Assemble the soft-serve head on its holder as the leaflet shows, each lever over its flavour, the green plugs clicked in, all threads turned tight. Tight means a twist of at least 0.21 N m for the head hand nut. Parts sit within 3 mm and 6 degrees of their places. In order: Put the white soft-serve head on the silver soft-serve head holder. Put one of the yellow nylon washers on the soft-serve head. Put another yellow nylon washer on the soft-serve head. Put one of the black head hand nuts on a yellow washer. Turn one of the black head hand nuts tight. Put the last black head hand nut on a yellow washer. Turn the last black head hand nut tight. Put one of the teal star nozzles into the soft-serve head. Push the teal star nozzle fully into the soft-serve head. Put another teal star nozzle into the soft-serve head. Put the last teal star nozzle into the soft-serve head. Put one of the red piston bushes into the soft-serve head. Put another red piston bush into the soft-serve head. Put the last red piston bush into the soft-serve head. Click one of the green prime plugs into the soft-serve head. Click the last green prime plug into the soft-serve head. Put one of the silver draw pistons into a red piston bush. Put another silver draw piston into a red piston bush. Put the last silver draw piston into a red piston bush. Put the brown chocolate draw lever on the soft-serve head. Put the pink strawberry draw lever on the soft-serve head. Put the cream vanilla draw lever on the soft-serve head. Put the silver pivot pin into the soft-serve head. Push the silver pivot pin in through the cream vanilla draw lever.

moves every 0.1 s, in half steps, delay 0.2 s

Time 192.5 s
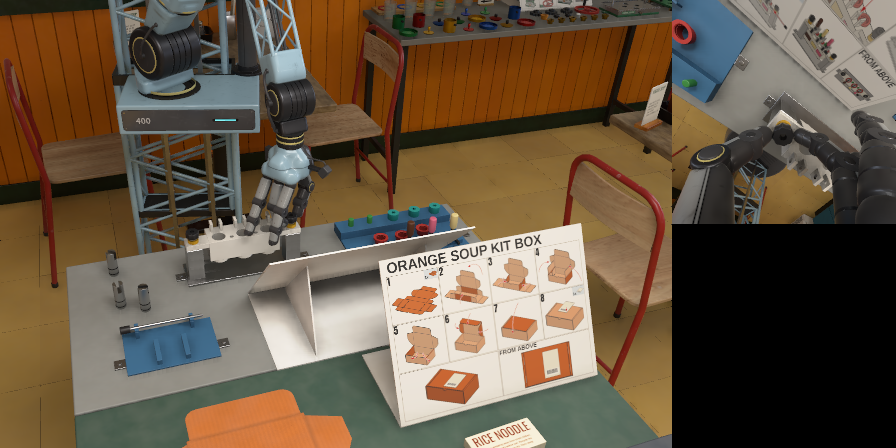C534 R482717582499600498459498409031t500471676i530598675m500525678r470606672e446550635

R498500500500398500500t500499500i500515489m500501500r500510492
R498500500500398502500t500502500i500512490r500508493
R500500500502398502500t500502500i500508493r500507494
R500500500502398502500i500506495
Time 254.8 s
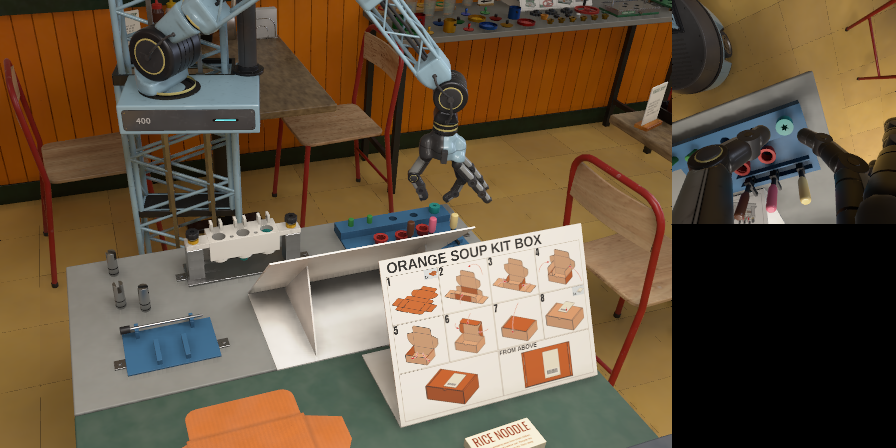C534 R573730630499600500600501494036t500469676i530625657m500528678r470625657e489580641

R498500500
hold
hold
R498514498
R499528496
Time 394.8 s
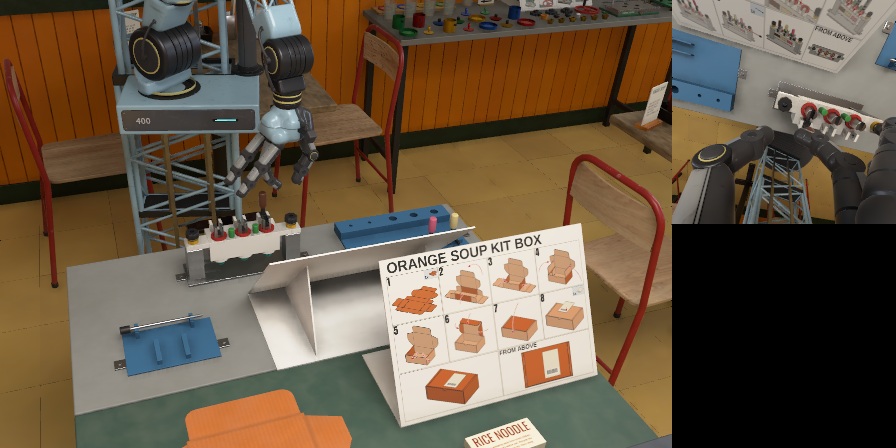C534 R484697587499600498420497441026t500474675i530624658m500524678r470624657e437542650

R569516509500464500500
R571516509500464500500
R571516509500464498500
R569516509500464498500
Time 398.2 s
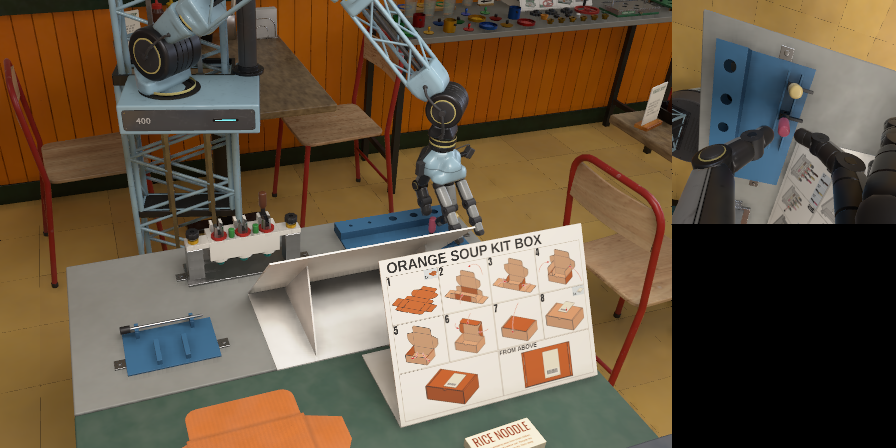C534 R567725598500600500553500415026t500474675i530625657m500524678r470624657e483580629

R500514500
R500504500500500500500
hold
Rt500501500m500499500
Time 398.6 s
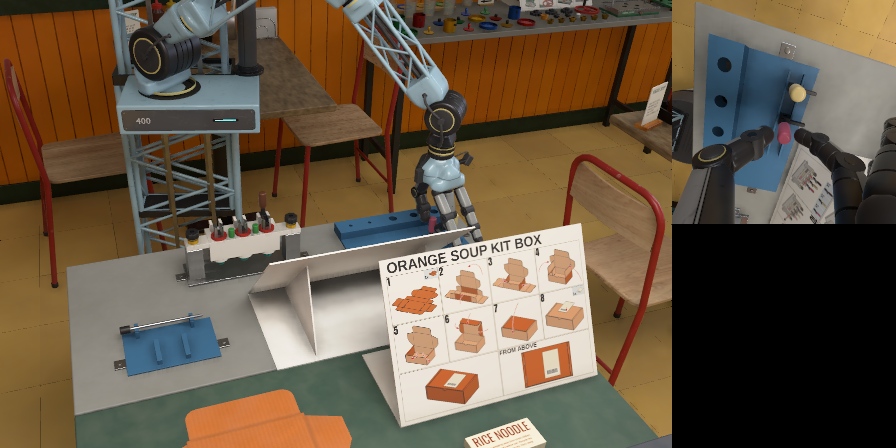C534 R567729599500600500553500415026t500474675i530625657m500524678r470624657e484582628

Rt500504500m500495500
hold
Rt500504500m500495500
Rt500504500m500495500
Rt500504500m500495500
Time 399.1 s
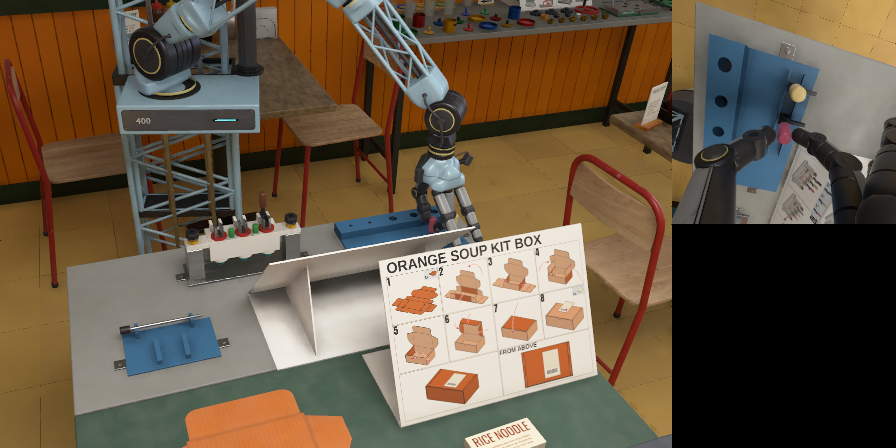C534 R567729599500600500553500415018t500478675i530625657m500519678r470624657e484582628

Rt500504500m500495500
Rt500501499i500499501m500496498
Rt500505497i500495504m500489495r500494505
Rt500510496i500493506m500483492r500493506
R498496500i500493506r500492506
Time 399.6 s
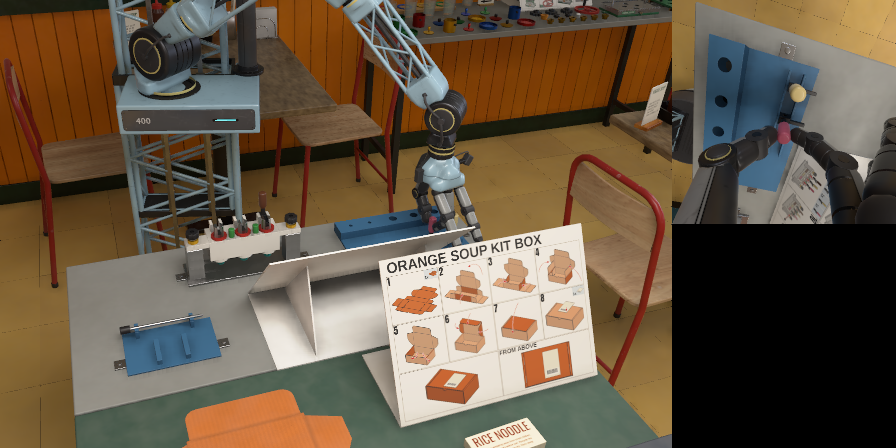C534 R567729599500600500553500415014t500479676i530624657m500517678r470624657e484582628

R494476499500498500500i500492506r500492506
R484456498500494500500i500492506r500492506
R453444493500486500500i500492506r500492505
R419444485500476500500i500492505r500492505
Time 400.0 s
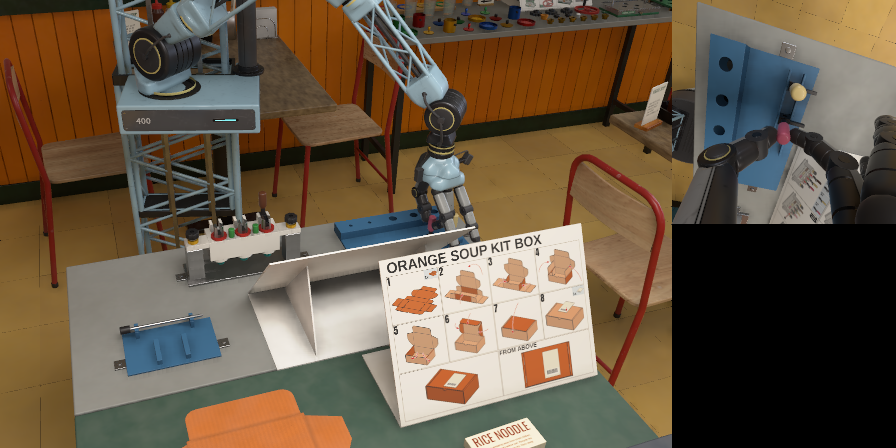C534 R566725598500600500554500416012t500480675i530615665m500516677r470614665e482579629

R403446483500472500500i500492505r500492505
R403446483500470500500r500492505
R405446485502470502500i500494503r500492505
R403446485502470502500i500495503r500493503
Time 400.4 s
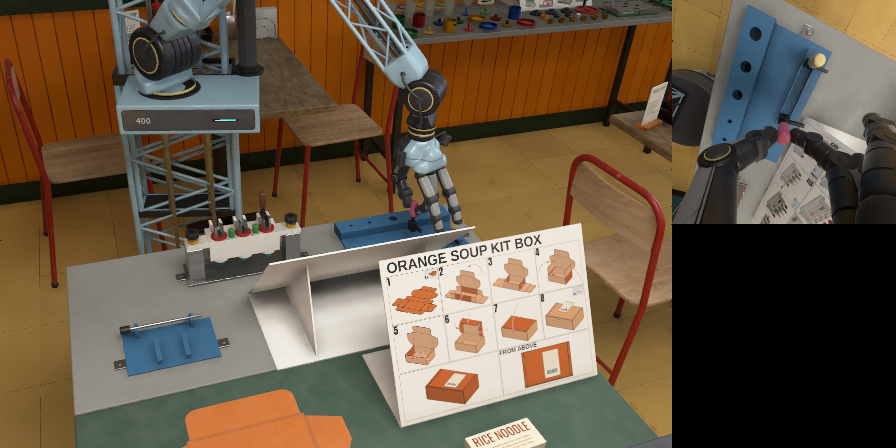C534 R549714595501600499568499427012t500480675i530606671m500516677r470605671e466565628

R403446483502470502500
R403446483500470502500i500496502r500497501
R403448483500472502500i500498501r500498501
R401448485502472502500
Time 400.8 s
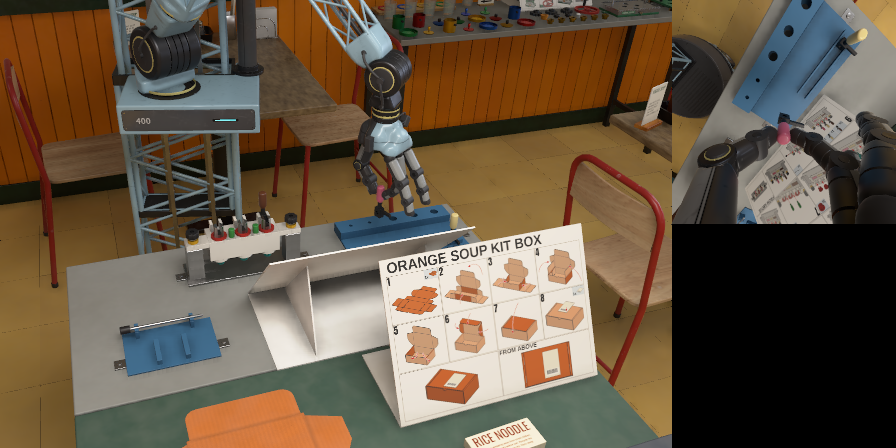C534 R529702592501600500583499444012t500480675i530600674m500516677r470596675e447553629

R401452483502470502500i500499500
R401454483502468502500
R400456482502470502500
R398460482502470500500i500497501
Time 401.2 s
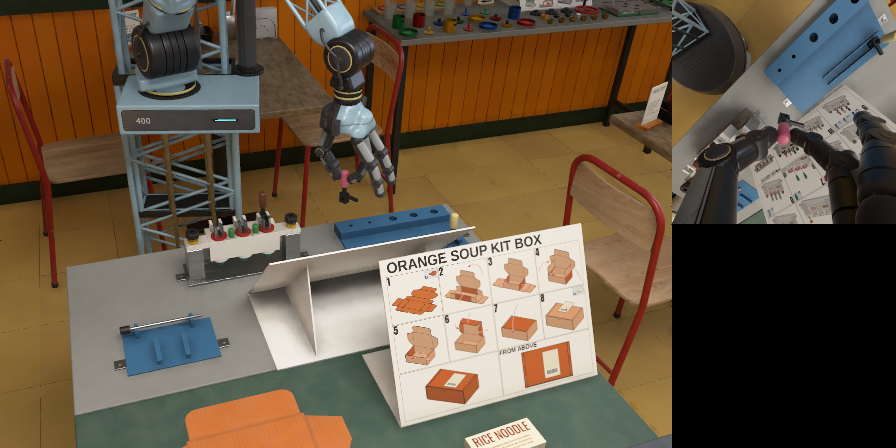C534 R508691588501600499593499464012t500480675i530598675m500516677r470595676e430544635

R396464480500468500500
R396470482500468500500
R394478482502468502500
R394486482502468500500
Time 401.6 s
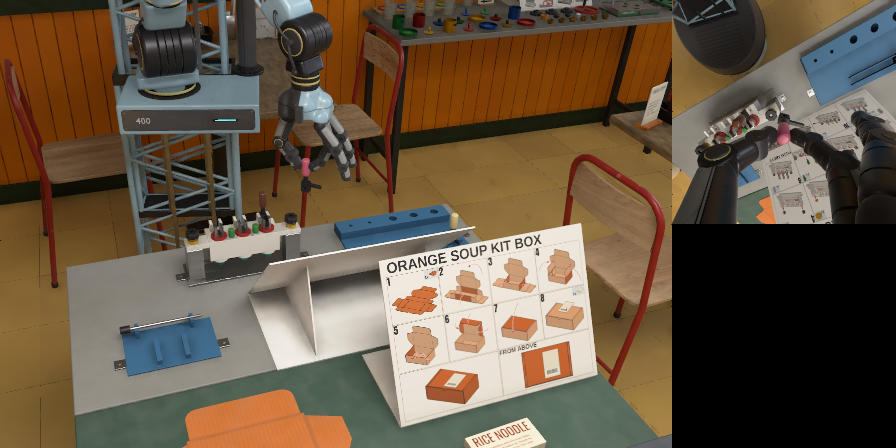C534 R486683584501600500599498487012t500480675i530595676m500516677r470595676e415538644

R392496479500466500500
R392506481500466500500
R394518482500468500500
R400532482500470500500
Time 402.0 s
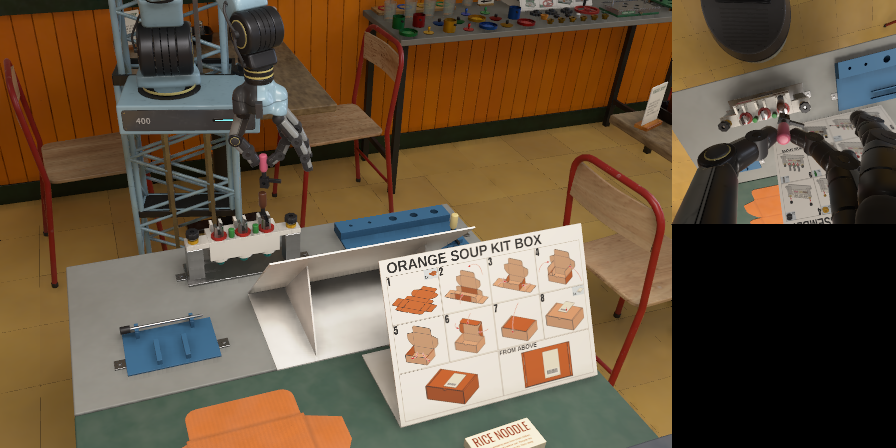C534 R462681580502600500599498512012t500480675i530595676m500516677r470595676e407535650

R421550486500476500500
R447566490500484500500
R473562494
R490546498
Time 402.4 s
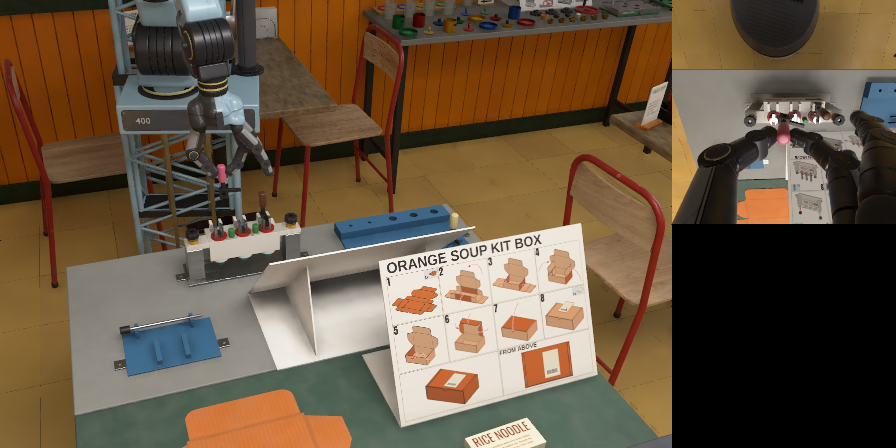C534 R443689577503600501595496532012t500480675i530595676m500516677r470595676e403537645

R498524502498498502500
R500512500
R500504500500500500500
hold
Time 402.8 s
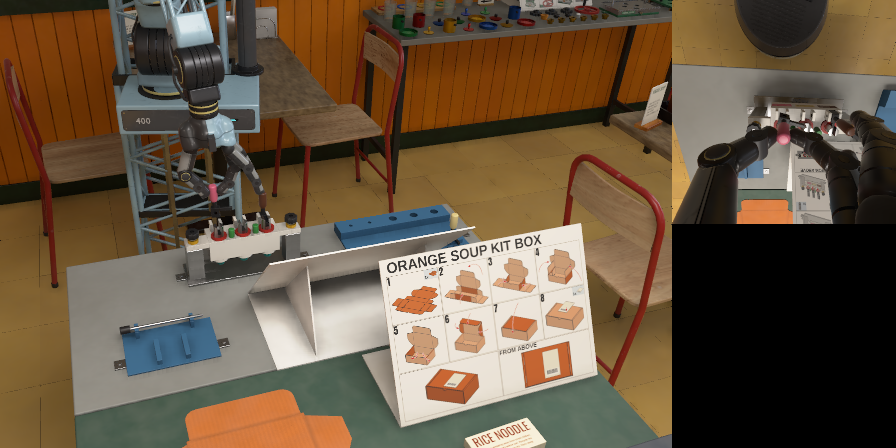C534 R441698576503600501594497534012t500480675i530595676m500516677r470595676e403538639

hold
hold
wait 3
R500500500500496500500
R500500500502488500500
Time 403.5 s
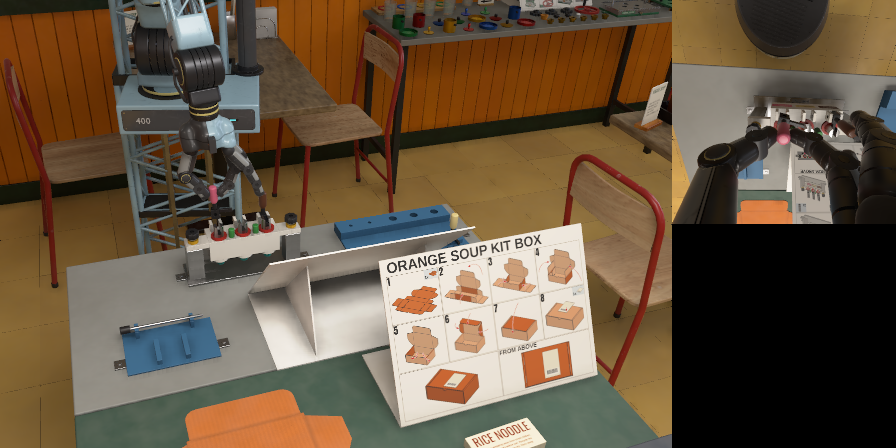C534 R441698576503600501594497534012t500480675i530595676m500516677r470595676e403538639

R498500498504482501500
R498498498504480501500
R500502500504484499500
R500506500
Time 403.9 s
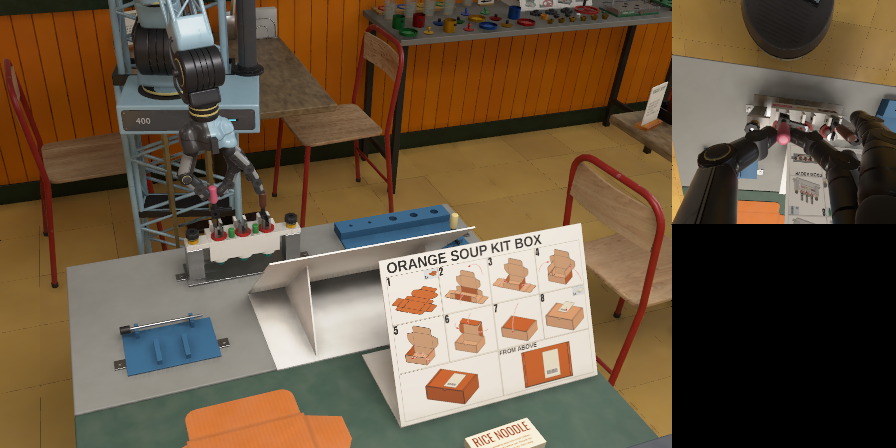C534 R441698576502600504589496545012t500480675i530595676m500516677r470595676e402539637

R500510498500498500500
R500510500
R500510500
R500510500
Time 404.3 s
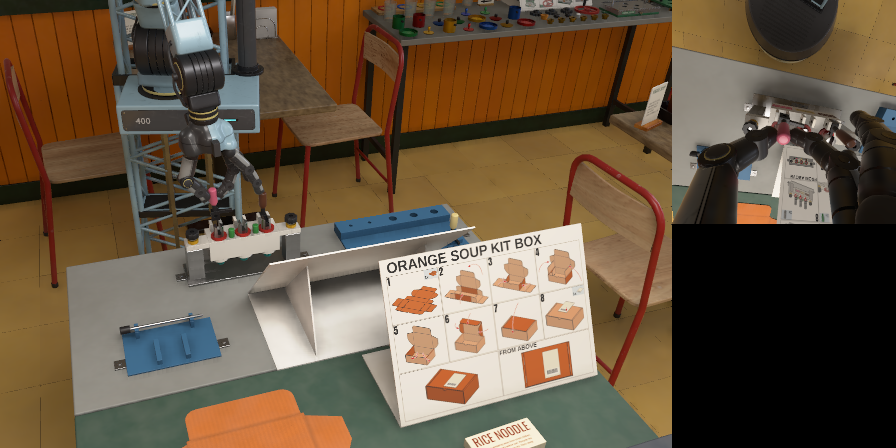C534 R441700576503600505588495548012t500480675i530595676m500516677r470595676e402540635

R500510500
R500498502
Rt500510496m500486495
hold
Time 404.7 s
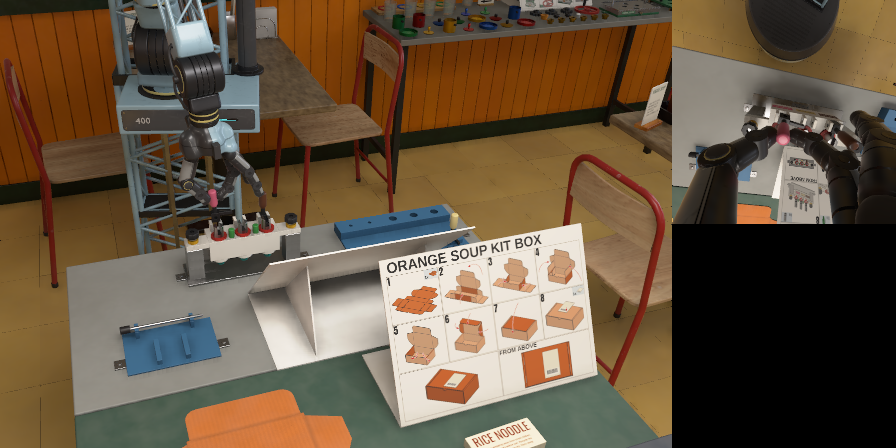C534 R441701576503600504588496548012t500480675i530595676m500515677r470595676e402540635

hold
hold
hold
hold
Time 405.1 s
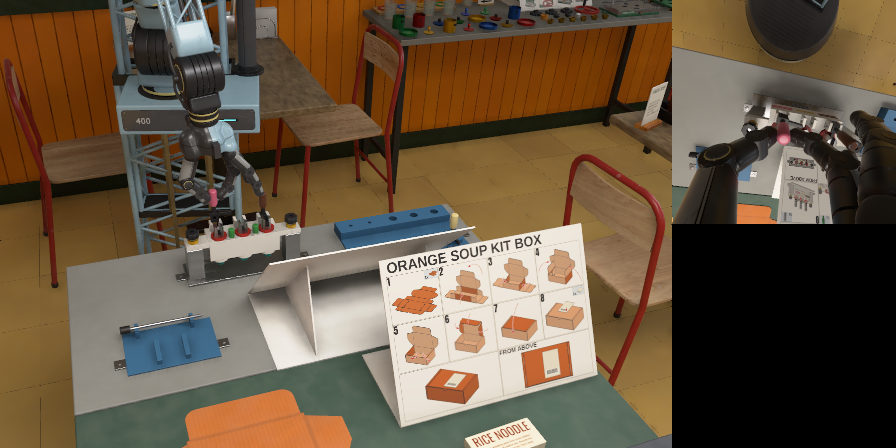C534 R441701576503600504588496548012t500481675i530595676m500516677r470595676e402540635

hold
R500496500
R500498498502500498500
R500502498503500496500
R498508498
R498510500500500498500
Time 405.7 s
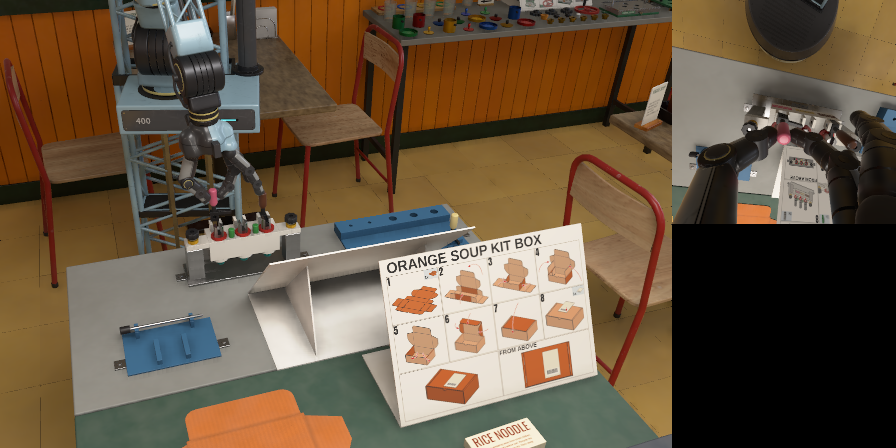C534 R441700576503600505588494548012t500481675i530595676m500516677r470595676e401540634

R500498500500500500500
R500498500
hold
hold
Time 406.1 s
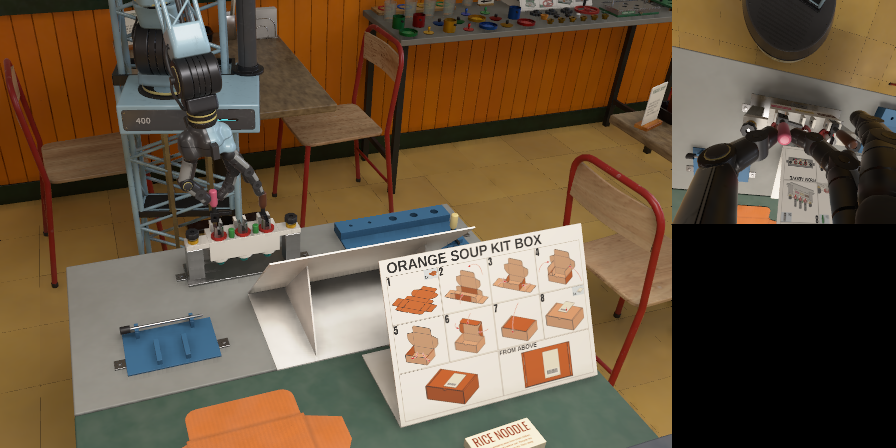C534 R441701575504600506588494548012t500481674i530595676m500516677r470595676e401540634

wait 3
R500498500
R500496500500498500500
R498498500502490502500
R498502500505484507500
